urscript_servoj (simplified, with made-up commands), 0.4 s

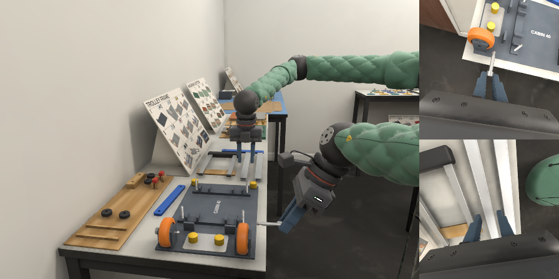R joints 92 42 -101 111 -92 80 -21, 715 -130 842, 0 0 -100, -100 0 0, 34. L joints 101 70 -115 139 52 -70 -101, 600 297 859, 49 0 -87, 1 -100 0, 14. Torso joints 582. Base. Camera 645 860 1218, 19 -94 -29, -98 -19 -3
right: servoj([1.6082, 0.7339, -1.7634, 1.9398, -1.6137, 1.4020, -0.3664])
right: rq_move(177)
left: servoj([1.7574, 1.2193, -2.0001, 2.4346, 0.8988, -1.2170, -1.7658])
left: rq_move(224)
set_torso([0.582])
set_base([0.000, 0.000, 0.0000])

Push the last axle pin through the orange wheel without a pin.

left: servoj([1.7424, 1.2743, -2.0103, 2.4215, 0.8814, -1.1821, -1.8193])
left: rq_move(254)
set_base([0.000, 0.000, 0.0004])
